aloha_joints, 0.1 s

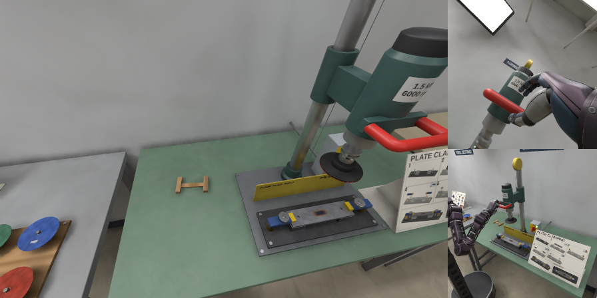R joints -29 41 82 126 116 -51 -23, 303 -404 472, 85 30 -44, 44 5 90, 46, tips 12 11 104, 20 69 105, 5 69 105, -8 34 55, -18 33 50. Torso joints 805. Base. Camera 131 -10 669, 72 -6 -69, -8 -100 0
[-0.511, 0.709, 1.432, 2.203, 2.029, -0.889, -0.401, 0.56, 0.012, 0.011, 0.104, 0.020, 0.069, 0.105, 0.005, 0.069, 0.105, -0.008, 0.034, 0.055, -0.018, 0.033, 0.050, 0.805, 0.000, 0.000, 0.000]

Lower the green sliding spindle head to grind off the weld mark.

[-0.497, 0.715, 1.364, 2.223, 1.986, -0.836, -0.394, 0.56, 0.012, 0.010, 0.105, 0.020, 0.068, 0.105, 0.005, 0.068, 0.105, -0.008, 0.033, 0.054, -0.018, 0.033, 0.050, 0.805, 0.000, 0.000, 0.000]
